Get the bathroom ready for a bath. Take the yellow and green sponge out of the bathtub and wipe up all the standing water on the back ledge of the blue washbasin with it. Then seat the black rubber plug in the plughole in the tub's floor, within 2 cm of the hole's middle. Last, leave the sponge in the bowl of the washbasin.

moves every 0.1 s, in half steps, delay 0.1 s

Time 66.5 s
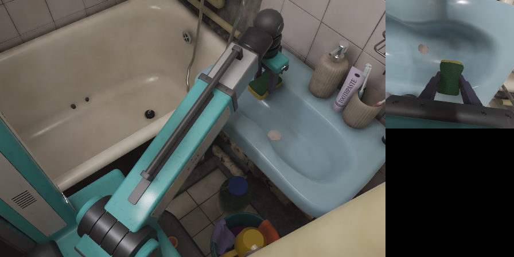C556 R562701426518597515439499579052e535640400

R523562410497500503500
R519566428
R517566449497502503500
R512558465
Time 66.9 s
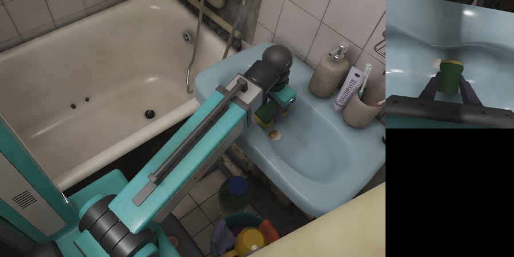C556 R567714409516598513439499579052e538651384

R510546477
R505536485
R503526490498500501500
R502514495
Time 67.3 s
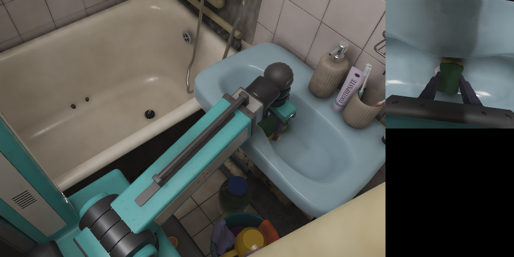C556 R568724405515598512439499579052e540660379

hold
hold
R502502499500500500540
hold
hold
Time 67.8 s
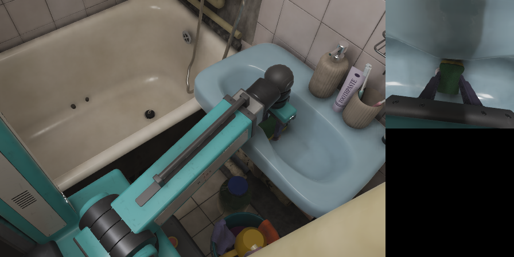C556 R569725404515598512439499579052e541661379

hold
hold
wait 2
R500500500
hold
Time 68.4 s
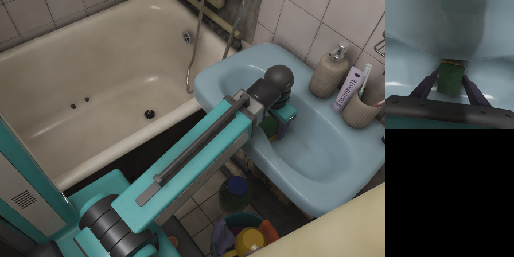C556 R569725404515598512439499579088e541661379

hold
R500490500
R500472500
R499448498
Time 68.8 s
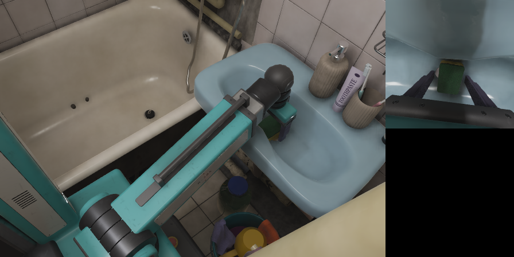C556 R569724404515598512439499579092e540661379

R500426500501500497500
R500412500
R501410502503500497500
R503422501
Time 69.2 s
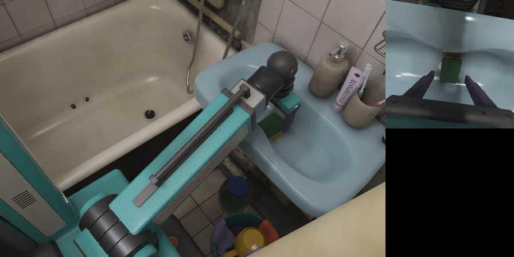C556 R568710404516598513439500579092e540649379

R503438501501500497500
R503460501
R501482502
R500496500
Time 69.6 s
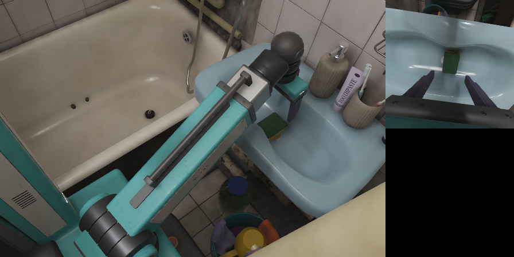C556 R569696404518597514439500579092e540638379

hold
hold
hold
hold
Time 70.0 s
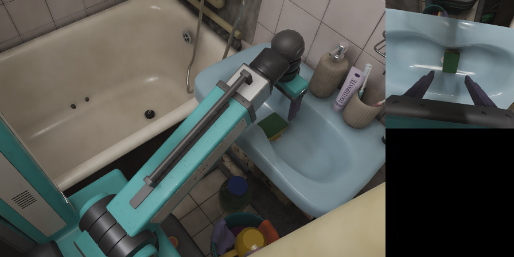C556 R569696404518597514439500579092e540637379

hold
hold
hold
hold
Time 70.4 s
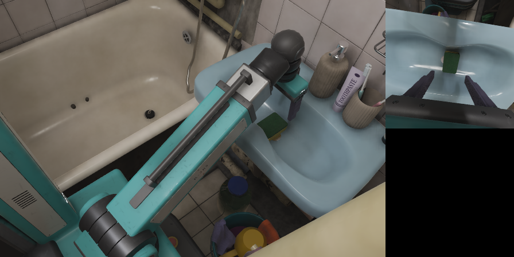C556 R569696404518597514439500579092e540638379

done
